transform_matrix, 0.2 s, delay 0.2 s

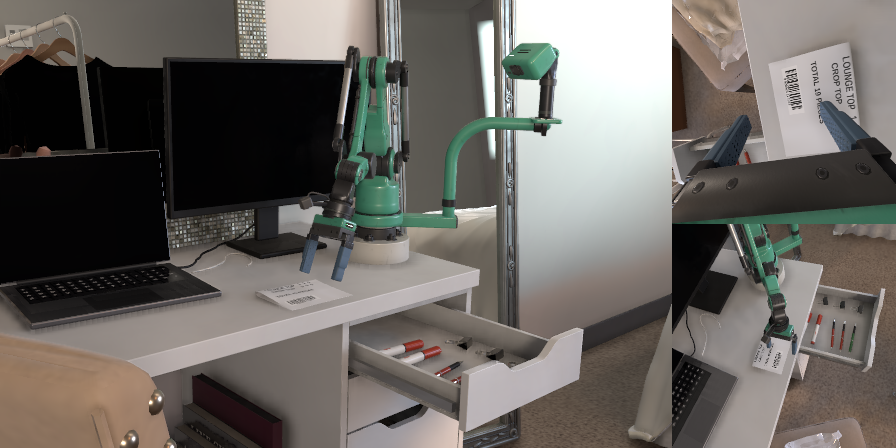R 319 -91 790, 30 -23 -92, -71 -70 -6, 76. Camera 1601 11 1148, -98 -6 -21, -7 100 2
matrix: 0.638 -0.707 0.305 0.319 -0.671 -0.704 -0.231 -0.091 0.378 -0.057 -0.924 0.790; gripper: 0.076

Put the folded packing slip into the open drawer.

matrix: 0.646 -0.702 0.300 0.320 -0.664 -0.711 -0.232 -0.092 0.376 -0.049 -0.925 0.772
